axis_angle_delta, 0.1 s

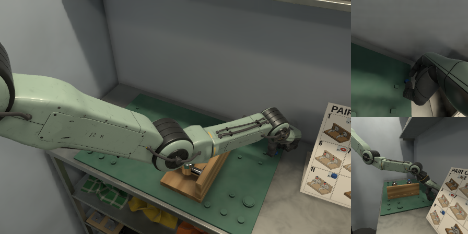R 780 -248 24, 0 0 -100, 99 -17 0, 6, tips 22 38 129, 24 75 131, 8 52 90, -14 49 80. Base. Camera 7 -443 841, 56 49 -66, 64 -77 -3

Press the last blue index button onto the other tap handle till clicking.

position: 0.0 0.0 -0.8; rotation: -0.16 -0.97 -0.20 0.3; thumb: 0.0 0.0 0.0; index: 0.0 0.0 0.0; middle: 0.0 0.0 0.0; ring: 0.0 0.0 0.0
base: 0.0 0.0 0.0
